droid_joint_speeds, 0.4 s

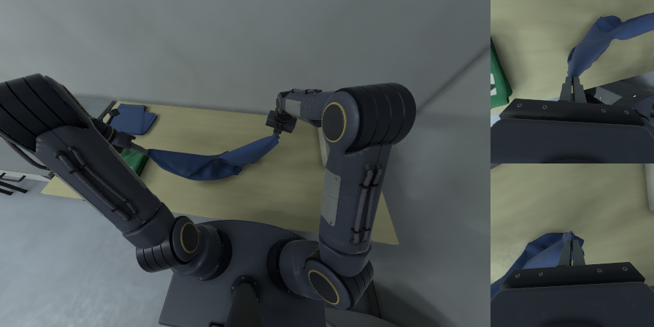R joints -38 46 -29 86 -2 40 30, 570 -59 259, 29 4 -96, -19 -98 -10, 3. L joints 18 24 -42 88 29 73 -75, 376 477 274, 19 -41 -89, -17 -91 38, 4. Torso joints 579. Base. Head 8 58. Camera 41 11 818, 52 7 -85, 14 -99 0

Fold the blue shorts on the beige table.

[0.02, -0.50, 0.01, 0.20, -0.07, 0.17, -0.26, 1.00, -0.29, -0.30, 0.00, 0.00, -0.18, 0.11, 0.38, 0.97, 0.000, 0.000, 0.000, 0.000, 0.00, 0.00]
